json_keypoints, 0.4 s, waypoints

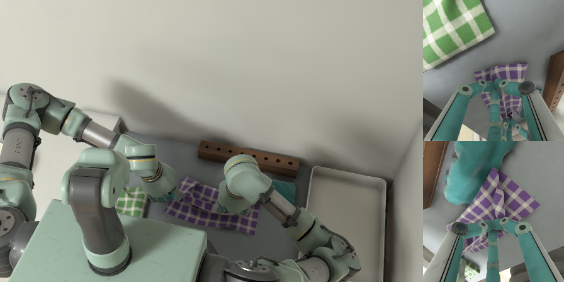R 441 -116 51, 24 14 -96, -96 -12 -25, 0, tips 0 -8 142, 7 0 142, -8 3 143. L 440 51 47, 24 -20 -95, 96 23 19, 0, tips 0 9 144, 1 -5 142, -8 -1 143. Camera -302 -239 1205, 63 15 -76, 24 -97 0
{"right": {"points": [412.2, -133.2, 166.0, 450.2, -114.8, 53.2, 431.0, -117.2, 48.1], "thumb": [0.0, -8.2, 142.1], "index": [6.5, 0.1, 141.7], "middle": [-8.1, 3.4, 142.9]}, "left": {"points": [411.3, 74.9, 161.6, 449.2, 53.5, 49.3, 430.1, 49.0, 45.5], "thumb": [0.0, 9.3, 143.7], "index": [1.3, -4.5, 141.9], "middle": [-8.1, -0.8, 143.3]}}

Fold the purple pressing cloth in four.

{"right": {"points": [414.4, -132.4, 168.0, 458.6, -113.3, 56.9, 426.4, -117.3, 48.4], "thumb": [0.0, 6.8, 132.9], "index": [-15.1, -8.9, 124.6], "middle": [16.2, -8.8, 123.9]}, "left": {"points": [412.5, 75.8, 163.4, 459.8, 56.3, 53.2, 423.3, 47.6, 45.7], "thumb": [0.0, -10.6, 130.8], "index": [-18.9, 11.0, 122.8], "middle": [18.0, 10.3, 122.9]}}
